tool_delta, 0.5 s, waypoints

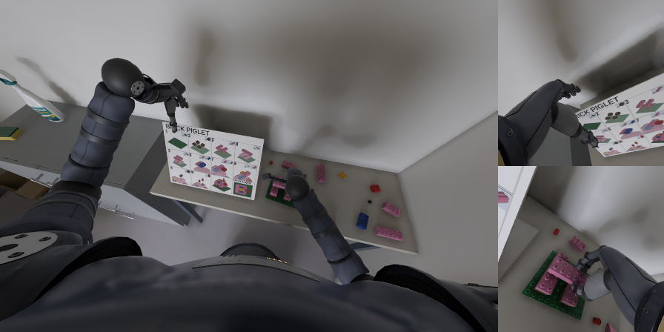R 172 667 312, 1 100 0, 35 0 94, 27, tips 16 26 124, 24 68 125, 7 68 125, -10 42 56, -22 42 51. L -237 397 440, 0 100 0, -9 0 -100, 96, tips 15 12 123, 21 -106 124, 4 -106 125, -13 -107 122, -28 -104 102. Base. Camera 1507, 0 85 52, 100 0 0

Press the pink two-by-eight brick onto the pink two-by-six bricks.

R499500504499501500485t502516496i499492498m500492498r500500501l501500500 L500500500 B500500500
